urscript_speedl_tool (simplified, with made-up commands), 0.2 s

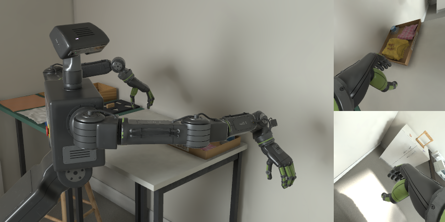R 409 690 1343, -1 100 2, 75 3 -66, 54, tips 15 13 124, 21 81 125, 4 81 125, -13 82 122, -28 84 109. L -110 599 1901, 1 100 1, -100 1 -6, 51, tips 15 -14 125, 21 -80 125, 4 -80 126, -12 -80 122, -27 -82 109. Base. Camera 753, 1 31 95, 100 -2 0

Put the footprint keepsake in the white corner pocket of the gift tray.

halt
